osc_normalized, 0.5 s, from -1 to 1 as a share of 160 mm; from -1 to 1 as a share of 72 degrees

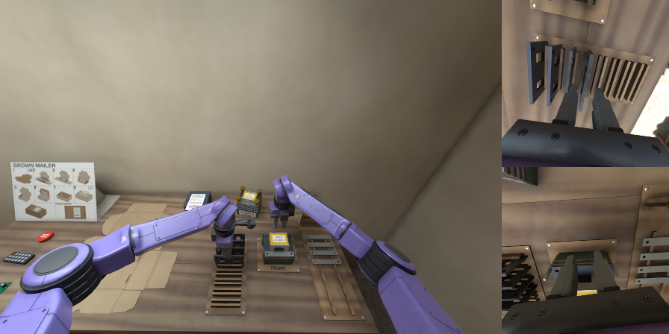R 591 -212 947, 0 0 -100, -4 -100 0, 28. L 502 12 958, 0 0 -100, -99 17 0, 26. Base. Camera 138 -14 1565, 82 -13 -56, -16 -99 0

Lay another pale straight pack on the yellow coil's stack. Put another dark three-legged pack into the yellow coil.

[-0.301, -0.520, 0.012, -0.002, -0.004, 0.447, 0.41, 0.000, 0.000, 0.000, 0.000, 0.000, 0.000, 0.45, 0.000, 0.000, 0.000]
